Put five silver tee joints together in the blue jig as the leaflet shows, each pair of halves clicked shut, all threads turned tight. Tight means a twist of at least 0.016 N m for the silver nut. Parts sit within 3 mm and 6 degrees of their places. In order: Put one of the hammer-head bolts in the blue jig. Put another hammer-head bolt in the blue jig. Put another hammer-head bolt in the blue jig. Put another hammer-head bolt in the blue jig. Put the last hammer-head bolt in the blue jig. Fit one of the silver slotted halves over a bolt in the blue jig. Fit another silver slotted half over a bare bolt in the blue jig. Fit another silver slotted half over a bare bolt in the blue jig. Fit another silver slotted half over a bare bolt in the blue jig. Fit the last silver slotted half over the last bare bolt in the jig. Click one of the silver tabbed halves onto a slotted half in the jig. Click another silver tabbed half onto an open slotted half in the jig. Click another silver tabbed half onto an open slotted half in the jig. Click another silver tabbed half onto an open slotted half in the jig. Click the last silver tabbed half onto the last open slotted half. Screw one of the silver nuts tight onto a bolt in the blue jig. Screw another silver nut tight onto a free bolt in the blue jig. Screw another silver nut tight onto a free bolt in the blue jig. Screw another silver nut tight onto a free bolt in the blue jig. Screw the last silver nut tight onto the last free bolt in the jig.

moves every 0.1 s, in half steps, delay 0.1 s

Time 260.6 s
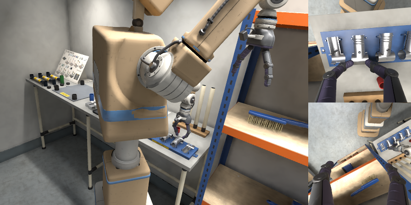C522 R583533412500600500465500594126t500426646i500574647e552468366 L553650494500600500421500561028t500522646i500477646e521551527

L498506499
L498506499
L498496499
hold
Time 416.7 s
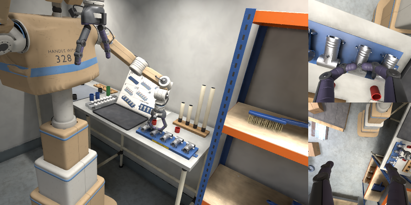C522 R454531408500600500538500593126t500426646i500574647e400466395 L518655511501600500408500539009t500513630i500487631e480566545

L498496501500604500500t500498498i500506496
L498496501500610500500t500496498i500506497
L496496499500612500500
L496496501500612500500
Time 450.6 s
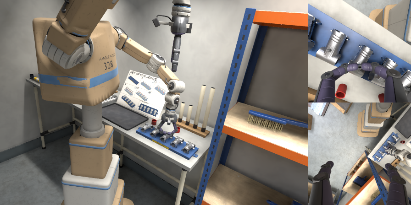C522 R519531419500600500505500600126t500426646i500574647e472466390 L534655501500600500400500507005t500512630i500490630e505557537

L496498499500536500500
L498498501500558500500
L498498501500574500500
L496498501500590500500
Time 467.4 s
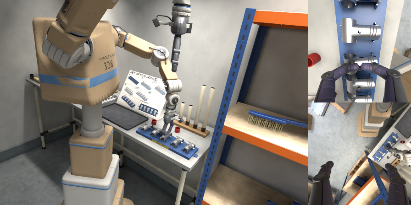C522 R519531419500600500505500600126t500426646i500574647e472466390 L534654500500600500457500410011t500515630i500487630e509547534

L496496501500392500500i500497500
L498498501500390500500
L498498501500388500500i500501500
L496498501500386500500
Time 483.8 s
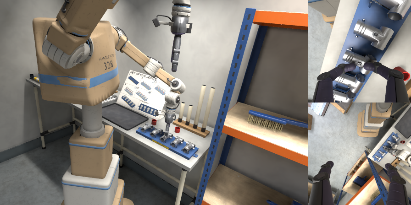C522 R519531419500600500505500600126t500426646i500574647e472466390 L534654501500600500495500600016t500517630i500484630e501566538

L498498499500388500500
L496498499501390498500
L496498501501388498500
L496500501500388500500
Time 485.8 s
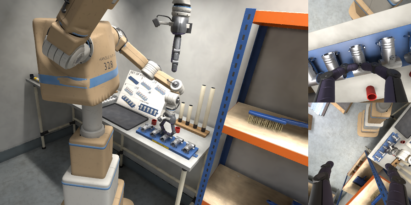C522 R519531419500600500505500600126t500426646i500574647e472466390 L534655501501600500450500587005t500511629i500490629e499568538

L496498501500612500500t500497499
L498498501500612500500i500504498
L498498501499610502500
L498498501500612500500
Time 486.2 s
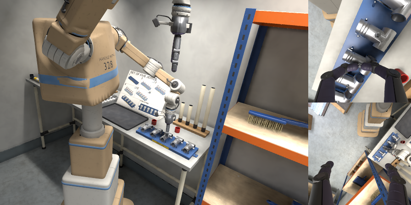C522 R519531419500600500505500600126t500426646i500574647e472466390 L534655501500600500531500595005t500511629i500490630e502564538

L498496501500612500500
L496498501500612500500
L498498501500610500500t500497498i500506497
L498498501500610500500
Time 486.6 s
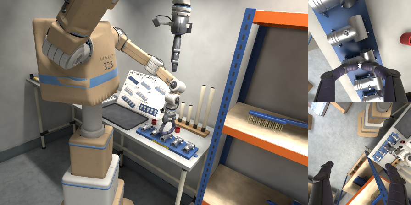C522 R519531419500600500505500600126t500426646i500574647e472466390 L534655501500600500591500541005t500511629i500490630e504560538

L498498501500610500500t500496498i500507497
L498496501500612500500
L498496501500612500500e511474489
L498498501500612500500
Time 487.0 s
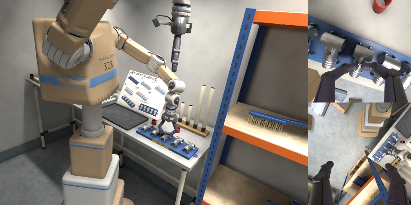C522 R519531419500600500505500600126t500426646i500574647e472466390 L534655501500600500592500460005t500511629i500490630e506556536

L498498501498610499500
L496498501498612499500
L498498501500610500500
L498498501500612500500
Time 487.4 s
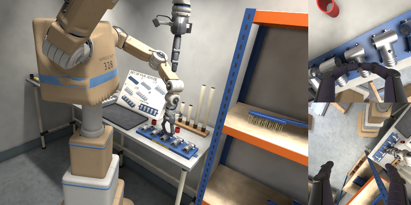C522 R519531419500600500505500600126t500426646i500574647e472466390 L534655501500600500531500405005t500511629i500490630e508551535

L498498501500610500500
L498498501500610500500
L498498499500604500500
L498498501500566500500
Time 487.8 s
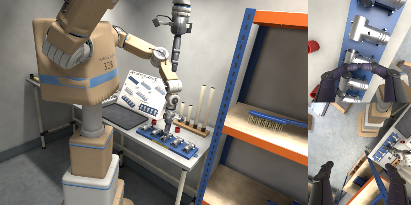C522 R519531419500600500505500600126t500426646i500574647e472466390 L534655501500600500453500412005t500511629i500490630e509546532

L498498501500524500500
hold
hold
L498498501498494499500t500497498i500506497
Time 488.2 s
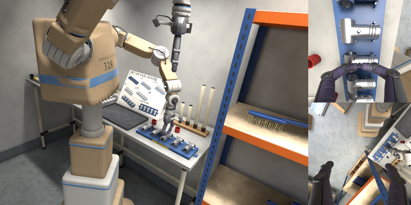C522 R519531419500600500505500600126t500426646i500574647e472466390 L534655501500600500444500417005t500511629i500490630e509545531

L498498501500486500500t500499499i500502499
L498496501500462500500t500501500i500499500
L496494499500436500500t500503500i500496500
L496494501500416500500t500505500i500494500
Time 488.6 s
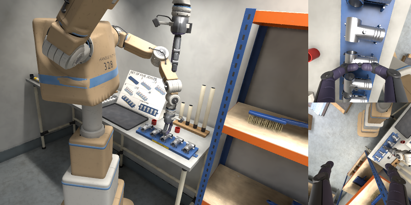C522 R519531419500600500505500600126t500426646i500574647e472466390 L534654500500600500468500405007t500512629i500489630e509547533

L498494501500402500500
L495496503500398500500
L496496501500398500500
L496498501500396500500t500501501
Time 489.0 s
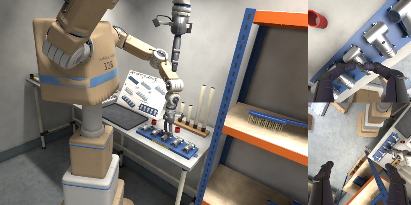C522 R519531419500600500505500600126t500426646i500574647e472466390 L534654501500600500541500409015t500516629i500484630e508551536

L498498501502396501500
L498496501502396501500
L496496501500398500500
L496498501501398498500
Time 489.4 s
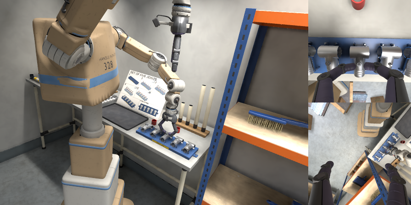C522 R519531419500600500505500600126t500426646i500574647e472466390 L534654501500600500593500464017t500517630i500484630e506556537

L498498501502398501500
L496498499500398500500
L496498499500396500500
L498496501500398500500
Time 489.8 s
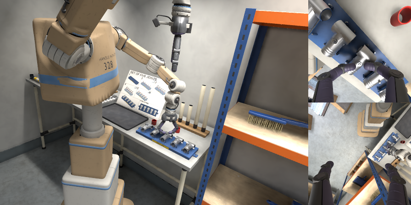C522 R519531419500600500505500600126t500426646i500574647e472466390 L534654500500600500592500539017t500517630i500484630e504560538

L498496501500398500500
L496498501500396500500
L496498501500396500500
L496498501502398501500
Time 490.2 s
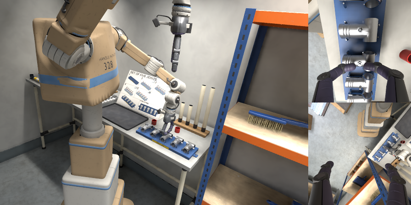C522 R519531419500600500505500600126t500426646i500574647e472466390 L534654501500600499539501592017t500517630i500484630e502564539

L498500501502396501500
L496500499500398500500
L496500499501406498500
L498500501501440498500
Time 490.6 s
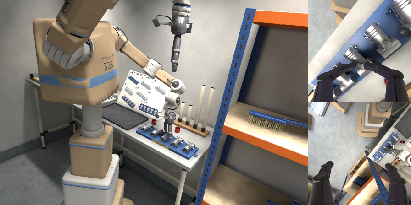C522 R519531419500600500505500600126t500426646i500574647e472466390 L534654501500600500465500594017t500517630i500484630e500567538

L498498501
hold
L498496499500500500500
hold
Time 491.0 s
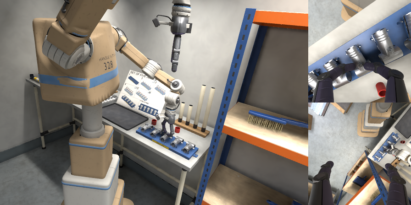C522 R519531419500600500505500600126t500426646i500574647e472466390 L534655501500600500456500590016t500517630i500484630e500567538

hold
Lt500494500i500504501
hold
Li500505501
Lt500496500i500505500
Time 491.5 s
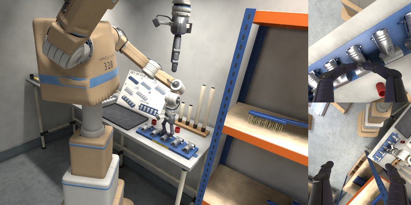C522 R519531419500600500505500600126t500426646i500574647e472466390 L534655500500600500456500590009t500512630i500487631e500567538

Lt500502500i500506500
Lt500500499i500503498
Lt500497497i500506496
hold
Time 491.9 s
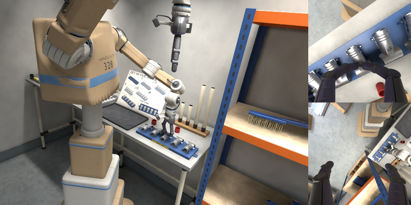C522 R519531419500600500505500600126t500426646i500574647e472466390 L534655500500600500456500590006t500513630i500490631e500567538

L496498501500502500500t500497498i500502498
L496498501500512500500t500496498i500504498
L496498501498526499500i500505498
L498498501498554499500t500495498
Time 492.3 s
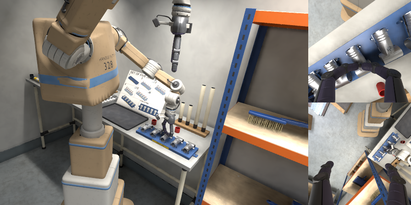C522 R519531419500600500505500600126t500426646i500574647e472466390 L534655500500600500462500593005t500512629i500490630e500567538

L498498501500580500500i500507497
L498498501500594500500
L498498501500596500500t500494497i500509496
L496498501500594500500
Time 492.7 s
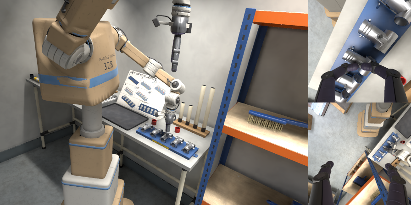C522 R519531419500600500505500600126t500426646i500574647e472466390 L534655501500600500520500598005t500511630i500490630e502564538

L498498501500596500500t500493496i500510495
L498498501500596500500
L498498501500596500500
L498498501498594499500
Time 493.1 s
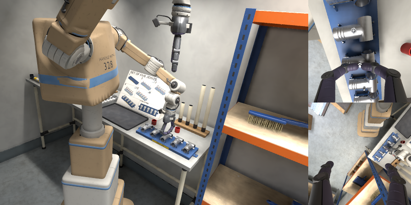C522 R519531419500600500505500600126t500426646i500574647e472466390 L534655501500600500579500561005t500511630i500490631e504561537

L496498501498594499500e510478494
L497498503501584498500i500512493
L497498503501570498500
L498498501500560500500
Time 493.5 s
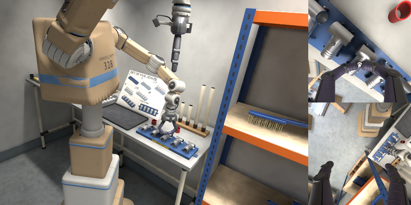C522 R519531419500600500505500600126t500426646i500574647e472466390 L534654500500600500600500500005t500511630i500489631e505557537

L498498501500552500500
L498498501500532500500
hold
L499500504
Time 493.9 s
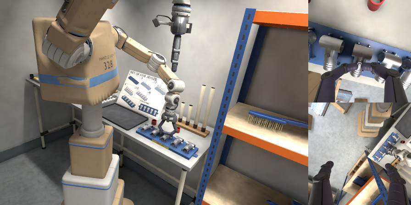C522 R519531419500600500505500600126t500426646i500574647e472466390 L533654500500600500595500469005t500511630i500489631e506556536

hold
hold
L497500503
L498498501500500500500
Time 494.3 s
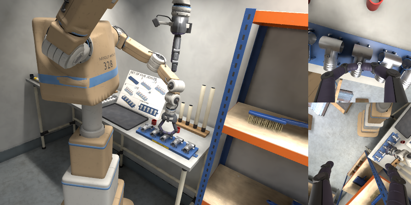C522 R519531419500600500505500600126t500426646i500574647e472466390 L533654500500600500595500469005t500511630i500489631e506556536

hold
hold
hold
L498496501
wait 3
Lt500495497i500509495
L498498501t500498499i500503498
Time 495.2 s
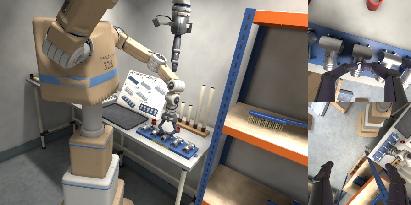C522 R519531419500600500505500600126t500426646i500574647e472466390 L534654500500600500595500469005t500511630i500489631e506556536

L497500503t500501500i500499500
Lt500504500i500497500
Lt500506500i500495500
Lt500506500i500493500
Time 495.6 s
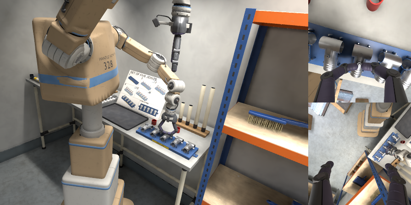C522 R519531419500600500505500600126t500426646i500574647e472466390 L534655501500600500595500469009t500513630i500488631e506556537

Li500495500
Li500498500
hold
L498494501
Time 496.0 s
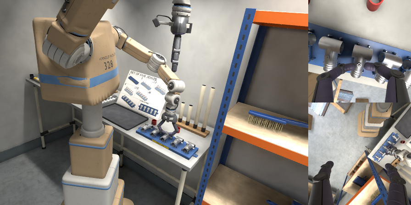C522 R519531419500600500505500600126t500426646i500574647e472466390 L534655501500600500595500469019t500518630i500483631e506556537

L498488501
L498474501
L496462501
L496454499
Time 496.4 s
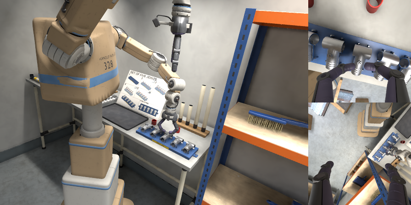C522 R519531419500600500505500600126t500426646i500574647e472466390 L534650501500600500595500469019t500518630i500483631e507553539

L498450501
L498456501500500500500
L498470501
L498484501
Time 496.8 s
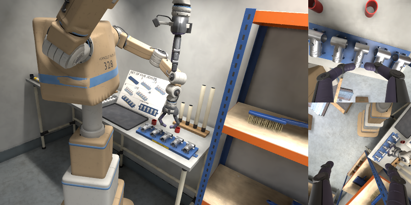C522 R519531419500600500505500600126t500426646i500574647e472466390 L534642501500600500595499469019t500518630i500483631e509549542

hold
hold
hold
B498501500
B492505500
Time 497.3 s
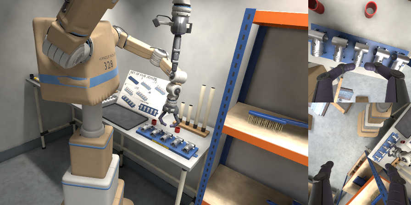C522 R519531419500600500505500600126t500426646i500574647e472466390 L533641501500600500595500469019t500518630i500483631e508549542

B483512499
B474518499
B466523499
B460527498
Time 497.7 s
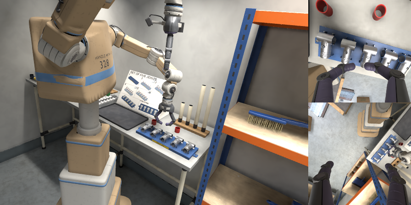C522 R509531427500600500505500600126t500426646i500574647e461465397 L523641508500600500595500469019t500518630i500483631e499549550

B455530498
B449534498
B447535498
B447535498
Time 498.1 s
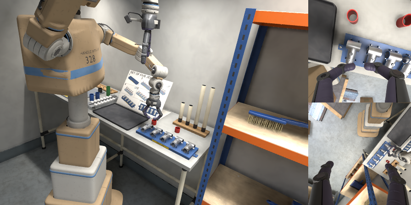C522 R488531441500600500506500600126t500426646i500574647e441466412 L503641523500600500595500468019t500518630i500483631e479549564

B449535498
B451533498
B454531498
B461527499
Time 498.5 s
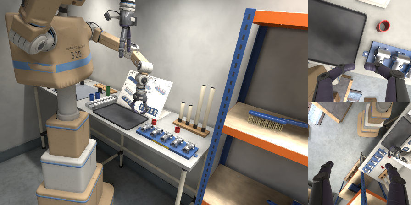C522 R467531457500600500507500600126t500426646i500574647e420466428 L483641538500600500595500468019t500518630i500483631e459549579

B467522499
B475517499
B483511499
hold
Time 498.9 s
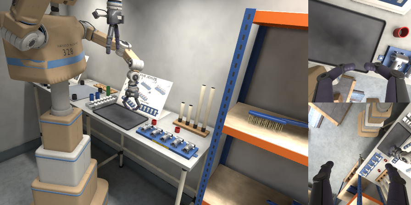C522 R456531465500600500507500600126t500426646i500574647e410466436 L472641546500600500595500468019t500518630i500483631e448549587

hold
hold
hold
hold
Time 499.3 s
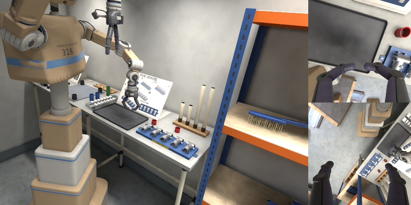C522 R457532464500600500507500600126t500426646i500574647e409466436 L473641546500600500595500468019t500518630i500483631e448549587

hold
hold
hold
hold
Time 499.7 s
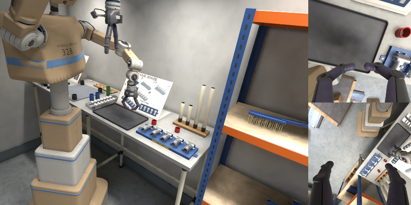C522 R456531465500600500507500600126t500426646i500574647e409466436 L472641546500600500595500468019t500518630i500483631e448549587

L486498521500494500500
L473500544500488500500e499498548
L463504565500484500500e496496567
L455504579500482500500e488500582
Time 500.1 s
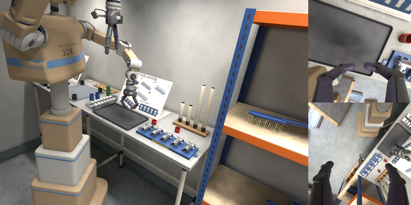C522 R456531465500600500507500600126t500426646i500574647e409466436 L468642554500600500597500475019t500518630i500483631e448549597

L450502590500482500500
L447500593500484500500
L445498595499488502500
R496498499 L447494595501492502500
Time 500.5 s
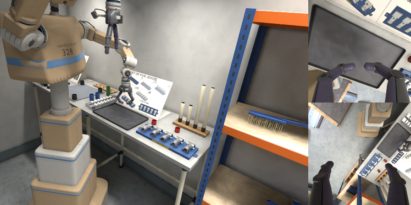C522 R456531465500600500507500600126t500426646i500574647e409466436 L457642574501600500599499487019t500518630i500483631e441549619

L446492597501492502500
L446490597500494500500
L444488597500496500500
L445486595499496502500
